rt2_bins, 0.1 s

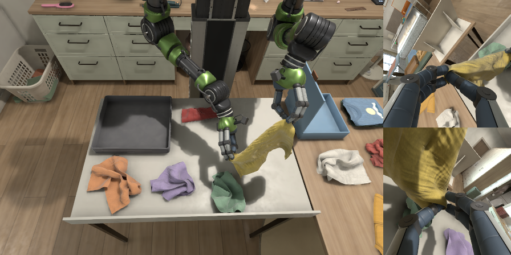R 486 -5 169, 97 -2 -23, 16 -66 73, 0, tips 0 -11 147, 12 5 148, -12 3 147. L 471 133 369, 83 0 -56, -47 -53 -70, 0, tips 0 6 143, 12 -6 144, -12 -6 145. Base. Camera 828 -177 868, -55 5 -83, 4 100 3

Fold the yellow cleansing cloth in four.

0 129 131 125 130 127 127 254 128 128 128 128 128 128 128 128 128 128 127 128 128 128 128 255 128 128 128 128 128 128 128 128 128 128 128 128
